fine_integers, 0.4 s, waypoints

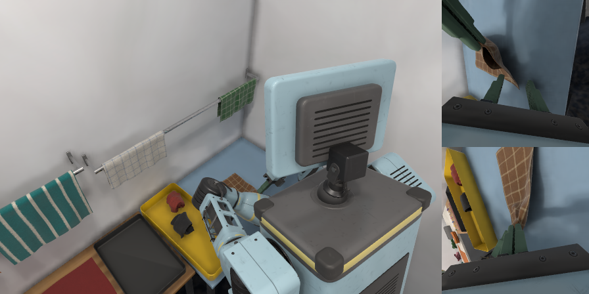R 421 -113 86, 10 63 -77, 12 -78 -62, 2. L 362 -50 36, 67 -2 -74, -74 3 -67, 45. Base. Camera -122 456 1099, 60 -39 -70, -52 -85 2
42073,-11308,8567,-24591,-1079,-1799,176,36212,-5047,3626,-17585,18315,-6986,4500,0,0,0

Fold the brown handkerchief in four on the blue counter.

42064,-11291,8528,-24585,-1077,-1790,319,37872,-5350,3511,-17592,18326,-6992,4500,5,-3,-5
